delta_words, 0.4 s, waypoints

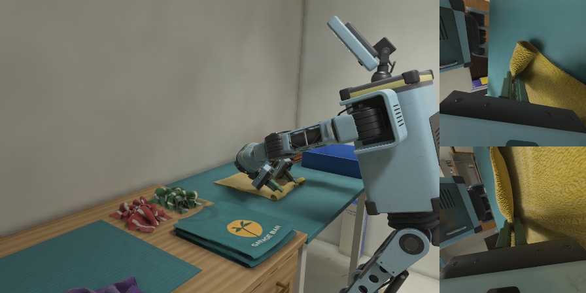R 370 553 1552, 53 53 -66, -42 84 34, 8. L 280 553 1442, 77 53 -35, -43 84 34, 6. Base. Camera 1381, 0 24 97, 100 -2 0

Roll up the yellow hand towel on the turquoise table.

R left 11 up 1 away 9 tipaway 1 tipleft 2 close 1 L left 11 away 10 tipaway 1 tipleft 2 close 1 B500500500
